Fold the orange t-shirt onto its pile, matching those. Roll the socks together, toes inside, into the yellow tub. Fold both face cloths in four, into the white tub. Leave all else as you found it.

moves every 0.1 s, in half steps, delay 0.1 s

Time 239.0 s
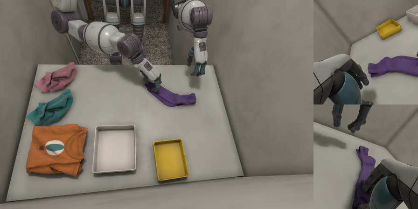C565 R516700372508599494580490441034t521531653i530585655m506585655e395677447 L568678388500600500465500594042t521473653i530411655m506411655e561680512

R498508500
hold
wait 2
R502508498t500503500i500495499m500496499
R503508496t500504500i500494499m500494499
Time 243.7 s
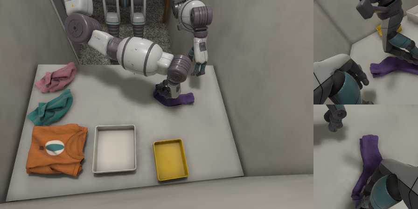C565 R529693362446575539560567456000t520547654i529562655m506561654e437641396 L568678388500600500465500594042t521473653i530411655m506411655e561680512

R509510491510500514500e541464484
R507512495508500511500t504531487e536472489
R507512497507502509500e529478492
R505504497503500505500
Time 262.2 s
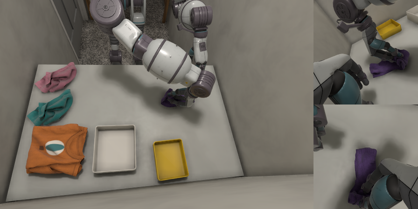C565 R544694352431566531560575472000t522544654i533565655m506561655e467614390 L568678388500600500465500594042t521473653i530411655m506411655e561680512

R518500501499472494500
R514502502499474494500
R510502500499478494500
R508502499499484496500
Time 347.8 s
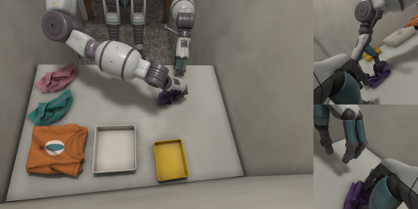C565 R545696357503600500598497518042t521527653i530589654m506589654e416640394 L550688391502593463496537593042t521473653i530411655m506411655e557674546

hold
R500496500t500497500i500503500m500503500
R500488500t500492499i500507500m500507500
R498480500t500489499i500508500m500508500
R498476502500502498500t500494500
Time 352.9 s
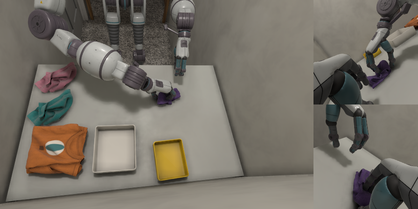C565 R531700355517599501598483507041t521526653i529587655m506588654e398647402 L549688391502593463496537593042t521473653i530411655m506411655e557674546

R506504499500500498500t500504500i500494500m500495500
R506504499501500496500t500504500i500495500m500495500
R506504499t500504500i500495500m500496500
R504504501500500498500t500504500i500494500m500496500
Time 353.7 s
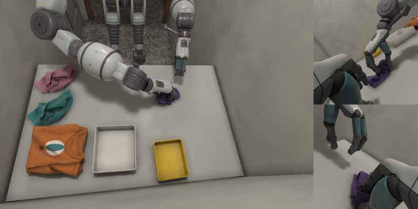C565 R534699355521598502597479507021t521535653i530576655m506577654e399648403 L550688391502593463496537593042t521473653i530411655m506411655e557674546

R506504501500500498500t500505500i500493500m500495500
R506504501500500498500t500506500i500494500
R506504501500500498500t500507499i500492499m500495500
R506506501500500498500t500508499i500491499m500495500
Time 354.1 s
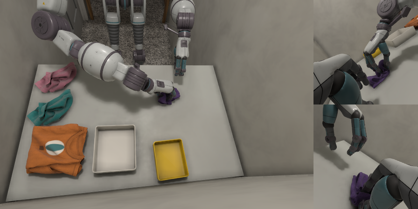C565 R535699355523597502597477507012t521539654i530570656m506572654e399649403 L549688391502593463496537593042t521473653i530411655m506411655e557674546

Rt501503499i500497499m500495500
R502506500i500498499m500494500
R500506500500500500500t501503499m500494500
Rt501505499i500496499m500499499
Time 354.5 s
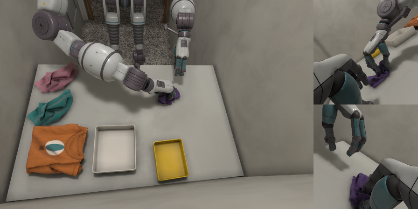C565 R536699355524597502597476507008t521539654i530567656m506568655e400649404 L549688391502593463496537593042t521473653i530411655m506411655e557674546

Rt501515496i499490496m500496497
Rt503525493i499484494m501493496
Rt504531489i499480491m501490495
hold
hold
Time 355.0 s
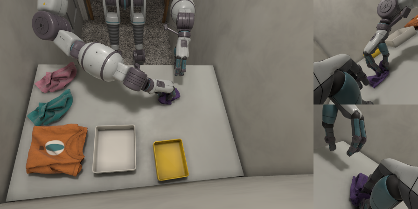C565 R536699355524597502597476507004t521542654i531565655m506566654e399649404 L549688391502593463496537593042t521473653i530411655m506411655e557674546

R500506500
Rt504529489
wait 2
R502502500499500504500
R502500500498500510500
R504498501500498512500
R504496499500498512500
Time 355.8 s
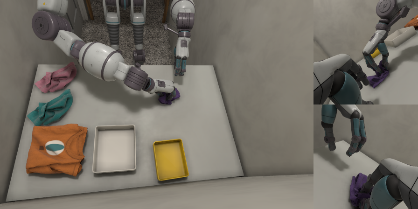C565 R536699355523597501597477507003t521542653i532565655m506566654e400648403 L549688391502593463496537593042t521473653i530411655m506411655e557674546

R504494499500498514500
R504492501498500516500
R506490503498498516500
R508488501497498518500i497481492
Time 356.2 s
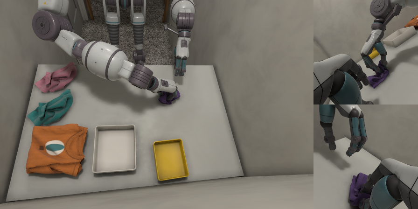C565 R536698355512599501599488508003t521542654i532565655m506566654e403645399 L550688391502593463496537593042t521473653i530411655m506411655e557674546

R508488499499498520500
R508490499499500522500t503530489
R508490501499500522500e535466471
R510490503498498524500m501491496
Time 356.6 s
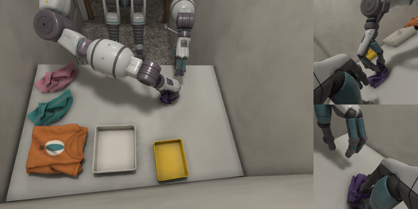C565 R537696355499600500600501509002t521542653i535563655m506565654e409640394 L550688391502593463496537593042t521473653i530411655m506411655e557674546

R510490502498498528500
R514492504498498528500
R516494502495498530500
R516494502495496530500
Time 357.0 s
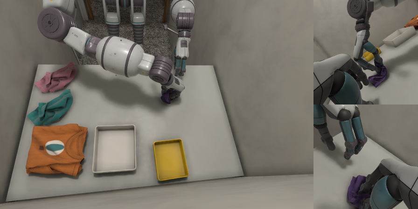C565 R538694356481598498598519510001t521542653i535563655m506565654e418633389 L549688391502593463496537593042t521473653i530411655m506411655e557674546

R516496504495496530500
R516496502495496532500
R517498505495496532500t504530489
R519498505495496530500
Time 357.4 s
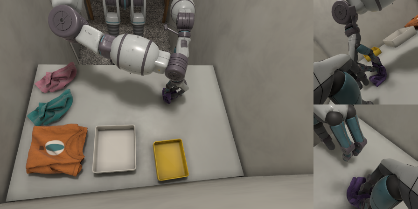C565 R540693356461592494591540512001t521542653i535563655m506565654e431627386 L549688391502593463496537593042t521473653i530411655m506411655e557674546

R519500505495496530500
R519500505495496530500e577458498
R519498505496496528500e575458499
R517498505496498526500e572468507
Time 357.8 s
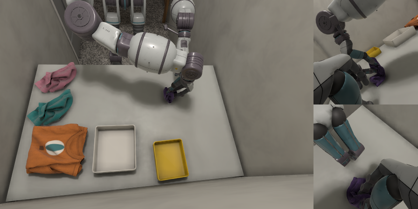C565 R543692357443581491580558513001t521542654i535563655m506565654e447620385 L550688391502593463496537593042t521473653i530411655m506411655e557674546

R517504507497498522500
R517502505497496520500
R517502505498494514500
R517504507498494510500
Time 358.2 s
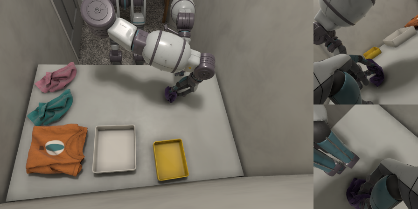C565 R546692358430571487570571513001t521542654i535563655m506565654e461615387 L550688391502593463496537593042t521473653i530411655m506411655e557674546

R515508506497494506500
R515510506497494504500
R515510506499496504500
R514508504499496504500
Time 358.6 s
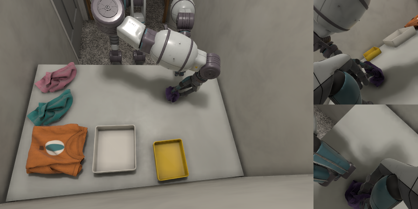C565 R550693359427567484565574514001t521542654i535563655m506565654e468615390 L550688391502593463496537593042t521473653i530411655m506411655e557674546

R513508506499496504500
R512508504497496504500
R508506503
hold
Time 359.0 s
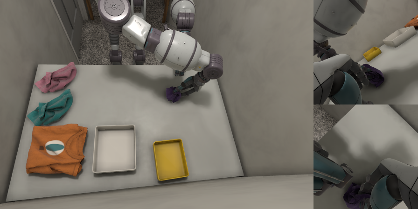C565 R552695360426565481563576516001t521542654i535563655m506565654e473615393 L550688391502593463496537593042t521473653i530411655m506411655e557674546

hold
hold
hold
R502498502503500490500t504529489
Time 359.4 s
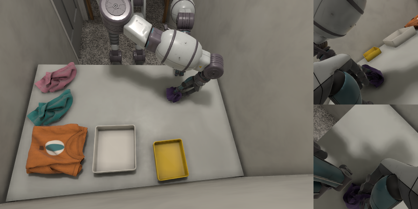C565 R553695360426564481562577515001t521542654i535563655m506565654e473615393 L549688391502593463496537593042t521473653i530411655m506411655e557674546

R502496502507500479500t503519493i495491496m500500498
R498496500508500473500t501498498i496511500m500513500
R496498499506500473500t501484500i498520500m500518501
R498498502506500475500t501480501i498524500m500522501
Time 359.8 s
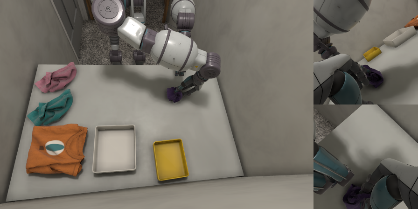C565 R553695361434573483571568518005t520543652i532567655m506570654e466616390 L550688391502593463496537593042t521473653i530411655m506411655e557674546

R502496500508500475500i498520499e444512483
R502496498508500473500t500494500i499509500m500507500e446500482
R500498498506502473500t500499500e444494479
R500500500506502473500t500501500
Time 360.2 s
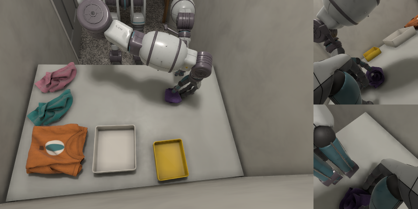C565 R554695361449585487582553521046t521524653i530591654m506591655e454619387 L550688391502593463496537593042t521473653i530411655m506411655e557674546

R500502502508502473500
R502502500508502473500
R502500498506500473500
R502504500506500475500
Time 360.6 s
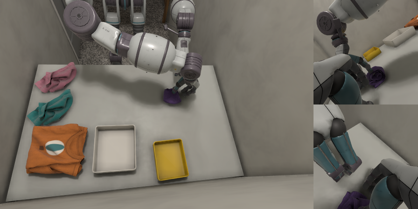C565 R555695361466593491591535522045t521525653i530591655m506591655e443622385 L549688391502593463496537593042t521473653i530411655m506411655e557674546

R500504500506502475500
R502502500508502473500
R502504500506502473500e456530509
R502504500506502473500
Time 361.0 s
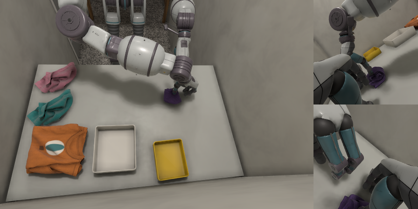C565 R556695361481598495595520522045t521525653i530591655m506591655e434628387 L550688391502593463496537593042t521473653i530411655m506411655e557674546

R502504500506502475500
R502502500504502484500
hold
R502500500
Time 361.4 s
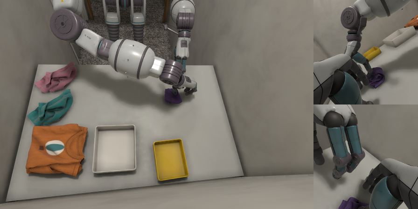C565 R557696361499600500598501521045t521525653i530591655m506591655e427634389 L549688391502593463496537593042t521473653i530411655m506411655e557674546

hold
hold
hold
hold
hold
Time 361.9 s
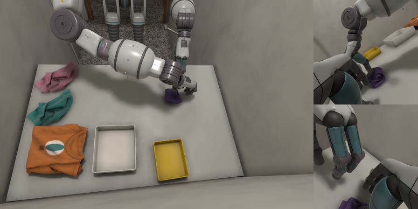C565 R557696361500600500598500521045t521525653i530591655m506591655e427634389 L549688391502593463496537593042t521473653i530411655m506411655e557674546

R500494500t500497500i500502500m500503500
R500486500t500494500i500506500m500506500
R498480500498500498500t500491500i500509500m500509500
R498480502t500489500i500510500m500510500
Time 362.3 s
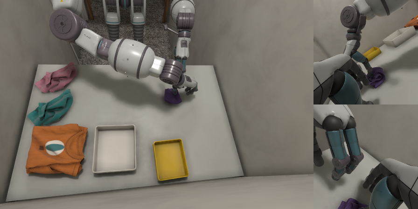C565 R557694361500600500598500521051t521522653i530594655m506594655e427633389 L550688391502593463496537593042t521473653i530411655m506411655e557674546

R496478501498502500500t500489500i500511500m500511500
R494476499498502500500t500489500i500511500m500511500
R490478498496502499500t500489500i500511500m500511500
R486484498496502499500t500490500i500509500m500509500
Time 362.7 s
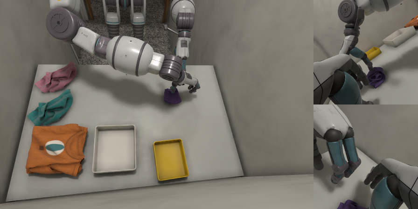C565 R557689361501600498598500520082t521507654i530610655m506610655e425632388 L550688391502593463496537593042t521473653i530411655m506411655e557674546

R480488497496502499500
R472492496494504499500
R462496494494506499500
R458498494494504499500
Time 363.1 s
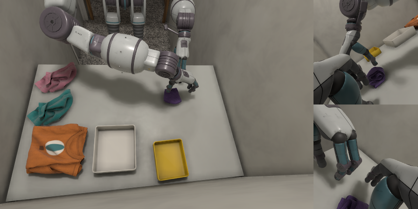C565 R552687361501600494598500518097t521499653i530616655m506616655e419632388 L550688391502593463496537593042t521473653i530411655m506411655e557674546

R460498494494504499500e456496499
R470498497496504499500
R480502497
R488508498498502500500
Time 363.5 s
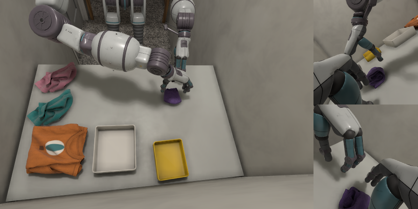C565 R545686359502600490599500515097t521499653i530617655m506616655e411631388 L549688391502593463496537593042t521473653i530411655m506411655e557674546

R496514499
R498518500
R500518500
R500516500
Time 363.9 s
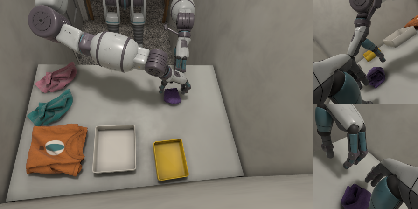C565 R544690359502599490599500514097t521499653i530617655m506616655e409633389 L550688391502593463496537593042t521473653i530411655m506411655e557674546

R500510500
hold
hold
R500506500
R500514500
